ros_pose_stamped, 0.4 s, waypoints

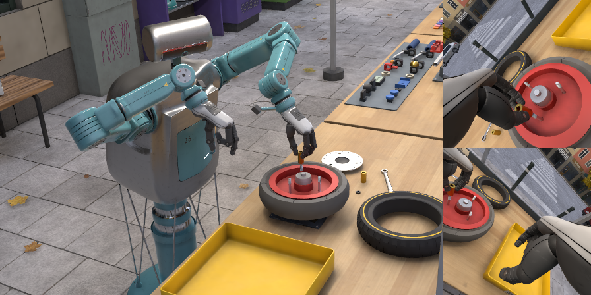R 448 -263 273, -1 0 -100, 100 0 -1, 32, tips 16 15 125, 15 79 126, 6 44 74. L 563 -24 173, 0 0 -100, -99 14 0, 11, tips 15 -32 124, 21 -58 125, 4 -58 125. Base. Camera 1334 -1503 1020, -52 73 -44, 83 55 -8
right_pose: {position: {x: 0.4479, y: -0.2632, z: 0.2731}, orientation: {x: -0.707, y: -0.707, z: 0.001, w: 0.003}}
right_gripper: {position: 0.0319}
right_thumb: {thumb_x: 0.0158, thumb_y: 0.0146, thumb_z: 0.1246}
right_index: {index_x: 0.0151, index_y: 0.0794, index_z: 0.1257}
right_middle: {middle_x: 0.0061, middle_y: 0.0437, middle_z: 0.0740}
left_pose: {position: {x: 0.5633, y: -0.0243, z: 0.1727}, orientation: {x: -0.656, y: 0.755, z: 0.000, w: 0.001}}
left_gripper: {position: 0.0112}
left_thumb: {thumb_x: 0.0153, thumb_y: -0.0322, thumb_z: 0.1243}
left_index: {index_x: 0.0208, index_y: -0.0584, index_z: 0.1251}
left_middle: {middle_x: 0.0044, middle_y: -0.0583, middle_z: 0.1254}
base: {forward: 0.0000, left: 0.0000, turn_left: 0.000}

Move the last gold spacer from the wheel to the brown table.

right_pose: {position: {x: 0.4479, y: -0.2631, z: 0.2730}, orientation: {x: -0.707, y: -0.707, z: 0.001, w: 0.003}}
right_gripper: {position: 0.0322}
right_thumb: {thumb_x: 0.0160, thumb_y: 0.0147, thumb_z: 0.1246}
right_index: {index_x: 0.0152, index_y: 0.0793, index_z: 0.1258}
right_middle: {middle_x: 0.0061, middle_y: 0.0432, middle_z: 0.0742}
left_pose: {position: {x: 0.5887, y: 0.0311, z: 0.1925}, orientation: {x: -0.627, y: 0.779, z: -0.001, w: 0.001}}
left_gripper: {position: 0.0000}
left_thumb: {thumb_x: 0.0163, thumb_y: -0.0417, thumb_z: 0.1212}
left_index: {index_x: 0.0209, index_y: -0.0526, index_z: 0.1233}
left_middle: {middle_x: 0.0040, middle_y: -0.0548, middle_z: 0.1240}
base: {forward: 0.0000, left: 0.0001, turn_left: 0.000}
